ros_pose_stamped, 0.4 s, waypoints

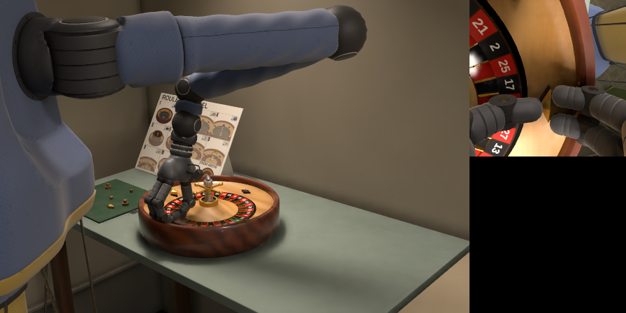R 464 -226 70, -27 16 -95, -82 48 32, 7, tips 0 -17 158, 15 13 160, -15 13 160. Base. Camera -903 -731 716, 93 22 -31, 22 -98 -3
pose: {position: {x: 0.4637, y: -0.2262, z: 0.0696}, orientation: {x: 0.493, y: -0.855, z: -0.139, w: 0.080}}
gripper: {position: 0.0073}
thumb: {thumb_x: 0.0000, thumb_y: -0.0165, thumb_z: 0.1584}
index: {index_x: 0.0152, index_y: 0.0133, index_z: 0.1600}
middle: {middle_x: -0.0152, middle_y: 0.0133, middle_z: 0.1601}
base: {forward: 0.0000, left: 0.0000, turn_left: 0.000}

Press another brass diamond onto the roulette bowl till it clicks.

pose: {position: {x: 0.4630, y: -0.2268, z: 0.0670}, orientation: {x: 0.493, y: -0.856, z: -0.136, w: 0.080}}
gripper: {position: 0.0199}
thumb: {thumb_x: 0.0000, thumb_y: -0.0214, thumb_z: 0.1585}
index: {index_x: 0.0152, index_y: 0.0212, index_z: 0.1603}
middle: {middle_x: -0.0152, middle_y: 0.0213, middle_z: 0.1602}
